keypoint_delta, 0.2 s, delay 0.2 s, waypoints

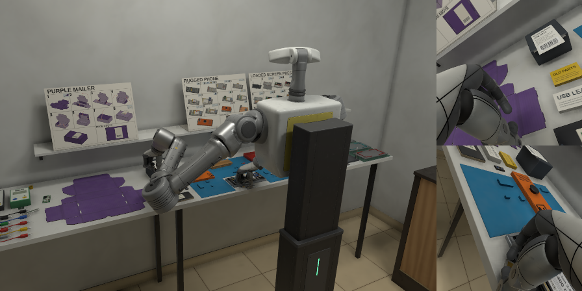R 151 891 1747, 0 100 1, -92 -1 39, 3, tips 17 36 122, 18 65 124, 6 47 80, -11 43 71. L -281 743 1586, 0 100 0, 66 0 -75, 5, tips 17 -35 122, 19 -66 124, 6 -47 80, -11 -44 72. Base. Camera 896, 1 35 93, 100 -2 0

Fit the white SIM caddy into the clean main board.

R504501500505500496497500500t500500500i500500500m501500500r499500500 L500500500496501504502501497t500499501i499501500m501500500r500500500 B500501500
